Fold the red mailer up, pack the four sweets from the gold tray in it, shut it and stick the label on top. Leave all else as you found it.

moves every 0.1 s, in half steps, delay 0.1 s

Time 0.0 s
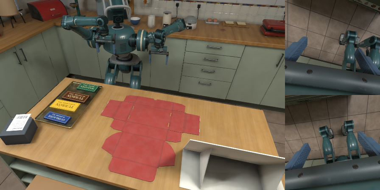C540 R439655553500600500402500518110e370612582 L533675548501600500402501518110e577625608

hold
R500496500 L500496500
R500488500e500488500 L500488500e500488500
R500476500e500474500 L500476500e500474500
R500466500e500464500 L500464500e500464500
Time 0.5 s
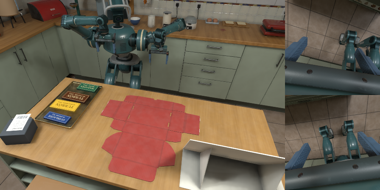C540 R439653553500600500402500518110e370611582 L533673548501600501402501518110e577624608

R500456500e500460500 L500456500e500458500
R500446500e502454501 L500446500e497454500
R500450500e502456501 L500452500e497454500
R500458500e500460500 L500460500e500458500
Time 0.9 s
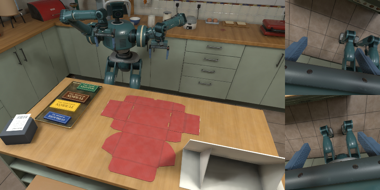C540 R438643553500600500402500518110e370602582 L533663548501600500402501518110e576615609

R500460500e500460500 L500462500e500460500
R500462500e500460500 L500462500e501462498
R500462500e500460500 L500460500e500460500
R500460500e500460500 L500458500e500460500
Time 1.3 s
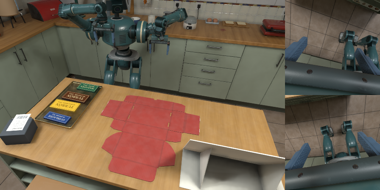C540 R438634553500600500402500518110e371593583 L533654548501600500402501518110e576606609

R500462500e500460500 L500462500e500460500
R500460500e500460500 L500462500e500460500
R500462500e500460500 L500462500e500460500
R500458500e500460500 L500458500e500460500
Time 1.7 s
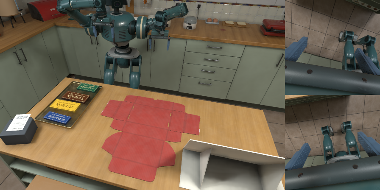C540 R438625553500600500402500518110e371584583 L533646548501600500402501518110e576597609

R500458500e500460500 L500458500e500460500
R500462500e500460500 L500460500e500460500
R500462500e500460500 L500462500e500460500
R500464500e498462499 L500464500e501462498
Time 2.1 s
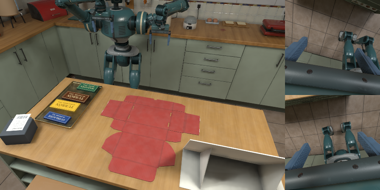C540 R438617553500600500402500518110e371575583 L533637548501600500402501518110e576588609

R500470500e497462498 L500470500e503464500
R500482500e498474499 L500482500e503476500
hold
hold
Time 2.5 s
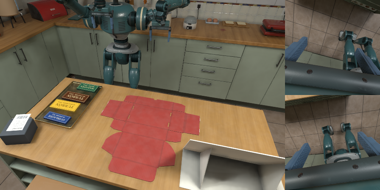C540 R438611553500600500402500518110e370568582 L533632548501600500402501518110e577581608

hold
hold
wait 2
L500500500 B501502500
B502505499
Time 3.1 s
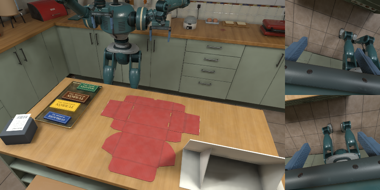C540 R438611553500600500402500518110e370568582 L533632548501600500402501518110e577581608

B503508499
B505511499
B506514498
B507517498
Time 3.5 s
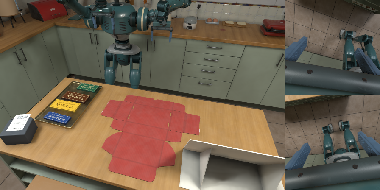C540 R441611552500600500402500518110e373568581 L535632546501600500402501518110e579581606

B508520498
B509522497
B510525496
B512527496
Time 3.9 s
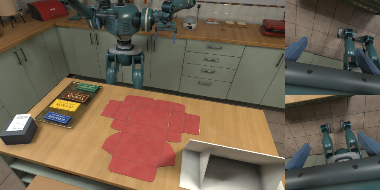C540 R448611547500600500402500519110e380568576 L542632541501600500402501519110e587581600

B513529497
B513531497
B513533496
B514535495
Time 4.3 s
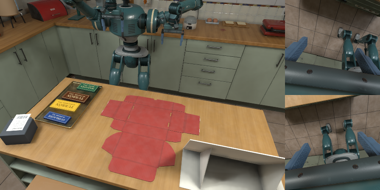C540 R457611540500600500402500520110e391568570 L551632533501600500402501520110e597581591

B515536495
B516537495
B516539495
B517539495
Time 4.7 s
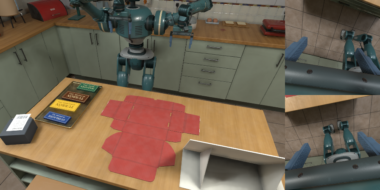C540 R471611530500600500402500521110e404568561 L565632521501600500402501521110e611581580

B517539496
R500500500 B517540495
B516540495
B516539495
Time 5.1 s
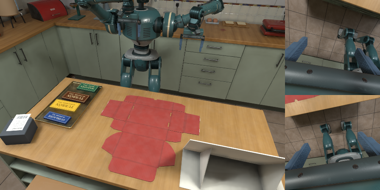C540 R485611519500600500403500523110e418568552 L579632509501600500403501523110e626581567

B516539495
B516538495
B516537496
B515536496
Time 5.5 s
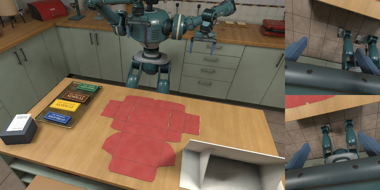C540 R499611509500600500403500524110e432568542 L592632497501600500403501524110e640581555

B515535495
B514533495
B513531496
B512529497
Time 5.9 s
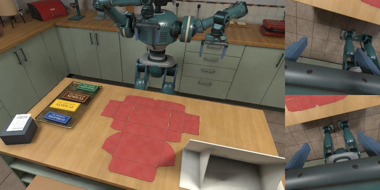C540 R511611499500600500403500526110e445568533 L604632486501600500403501526110e652581543

B511527497
B510525497
B509522497
B508519497
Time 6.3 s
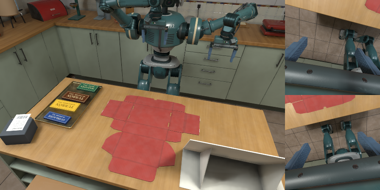C540 R520611492500600500404500527110e455568526 L613632478501600500404500526110e662581534

B507517498
B506514499
B505511499
B503508499
